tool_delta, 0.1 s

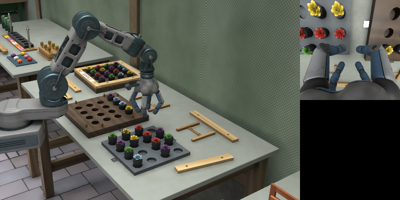R -5 792 1606, 0 100 0, 18 0 98, 55, tips 0 -37 157, 37 0 157, 0 37 157, -37 0 157. Base. Camera 894, 1 42 91, 100 -1 0

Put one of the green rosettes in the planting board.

R460460500500500500501i500500500m500500500r500500501 B500500500
